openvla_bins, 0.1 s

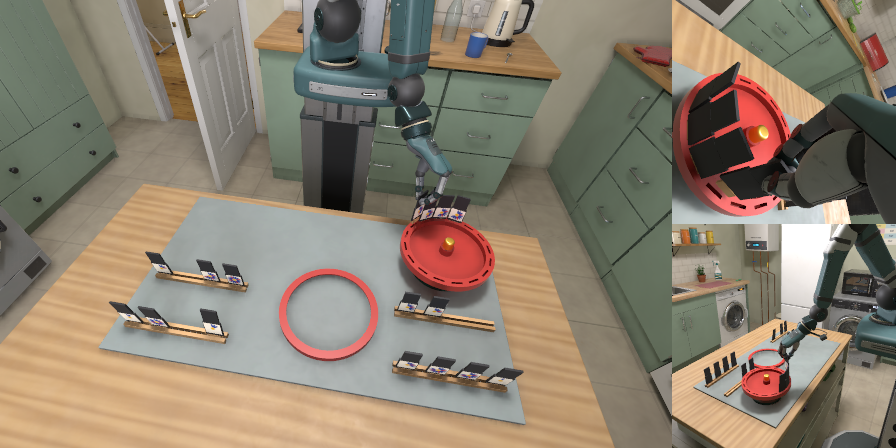R 202 -64 763, -18 81 56, 71 50 -50, 0, tips 15 40 125, 21 54 125, 4 54 126. Base. Camera 1479, 5 -69 -72

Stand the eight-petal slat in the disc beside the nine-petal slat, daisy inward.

129 130 130 128 127 127 0 128 128 128 128 128 128 128 128 128 128 128 128
